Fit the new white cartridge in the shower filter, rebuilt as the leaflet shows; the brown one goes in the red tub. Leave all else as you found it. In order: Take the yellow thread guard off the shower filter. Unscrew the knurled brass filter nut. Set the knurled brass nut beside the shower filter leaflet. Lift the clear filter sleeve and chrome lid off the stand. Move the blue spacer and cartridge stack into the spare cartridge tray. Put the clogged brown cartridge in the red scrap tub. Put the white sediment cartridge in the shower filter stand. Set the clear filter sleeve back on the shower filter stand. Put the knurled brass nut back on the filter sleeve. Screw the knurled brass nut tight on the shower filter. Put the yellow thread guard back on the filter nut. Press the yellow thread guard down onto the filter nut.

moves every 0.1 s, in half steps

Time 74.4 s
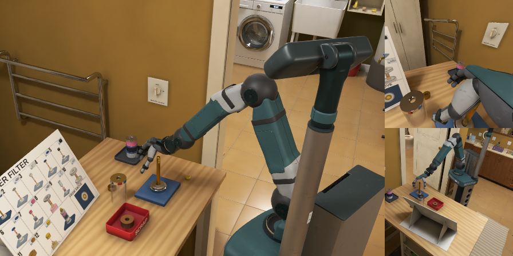C530 R460716562445582485474500597076t515501624i521592625m504592625e549612503

R504498614503514497500
R502498613503514497500
R499496611501512496500
R492496611501512496500
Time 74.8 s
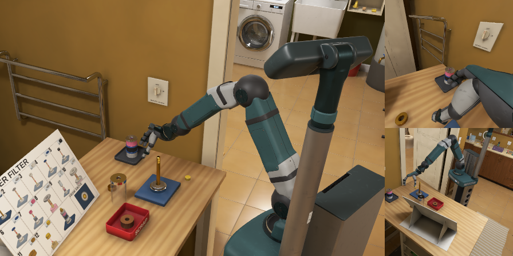C530 R460715585446584491483500599076t515501624i521592625m504592625e546617513

R486496611501510498500
R482498609501508496500
R478506610501506496500
R477516607503506499500
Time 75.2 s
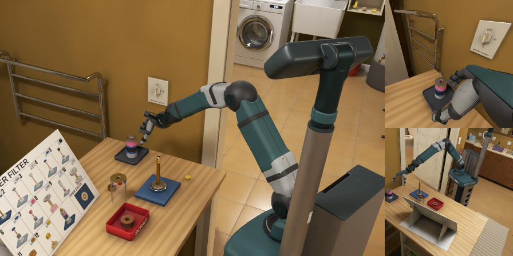C530 R455716608448585494489501599076t515501624i521592625m504592625e540627524

R478538597503506499500
R482560583
R488582562501502498500
R493594540
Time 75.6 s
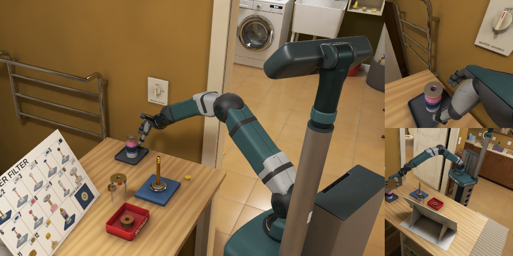C530 R452730624450586495491501600076t515501624i521592625m504592625e534643536

R496582520502502501500
R499560508
R501532503
hold
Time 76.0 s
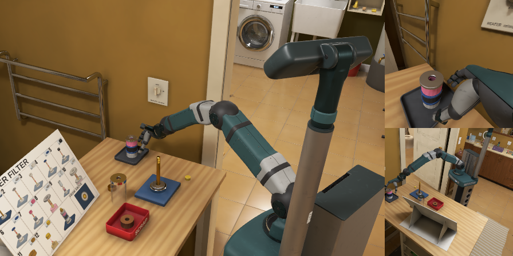C530 R451740626449586496492500600076t515501624i521592625m504592625e531652540

hold
hold
hold
R488510497500498500500t500506500i500495500m500495500
R477518497
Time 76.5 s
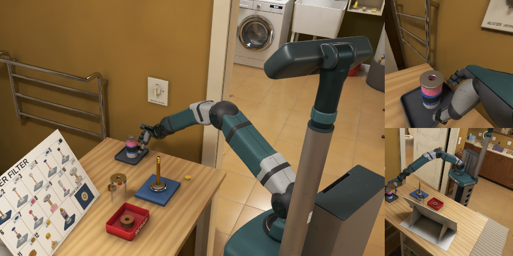C530 R450741626449586496491500600074t515502624i521591625m504591625e531653541

R471524497500496500500t500506500i500495500m500495500
R469524496500496500500i500499500m500499500
R472522495t500508500i500495500m500497500
R475518497500498500500t500504500i500497500m500498500
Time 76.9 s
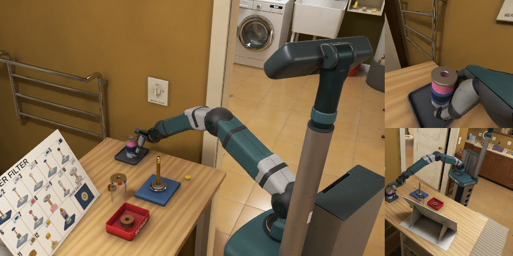C530 R444746625449586494489500599063t516509624i521586625m504587625e527659541

R486512499t500511500i500492500m500495500
Rt500497500i500501500m500499500
hold
R499502497500500500500t499493500
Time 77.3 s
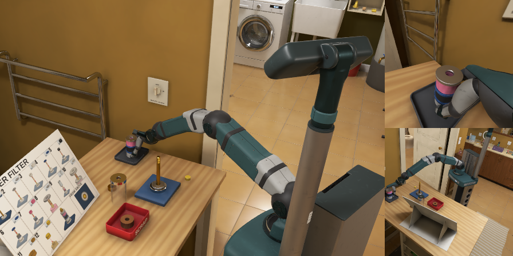C530 R442747625449586494488500599055t516513624i521582625m504585625e526662542

Rt500506500i500493500m500494500
Rt500512500i500488500m500488500
Ri500488500
Rt500509500i500495500m500488500
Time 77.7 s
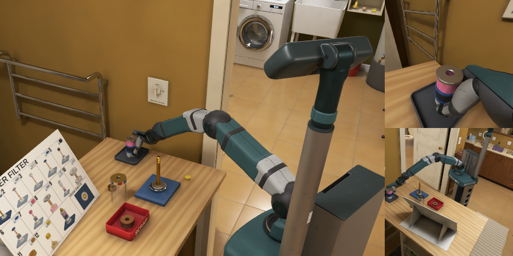C530 R442747625449586494488500599044t515517625i521575626m504577625e526661541

Rt500497500i501500500m500495500
Rt500501499i500497499m500499499
R498504499t501509498i500492499m500498499
Rt501518497i499489498m500496499
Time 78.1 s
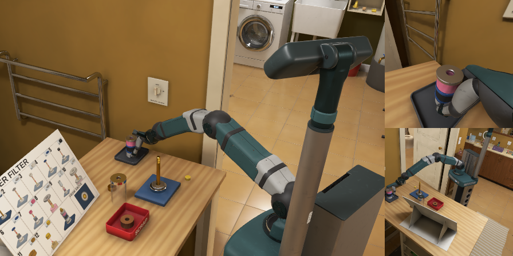C530 R442747625449586494488500599042t515517624i521574625m504574625e526662541

Rt501519497i499488498m500495499
Rt501519497i499487498m500493499
hold
Ri500487497
hold
R498498499
R499480497
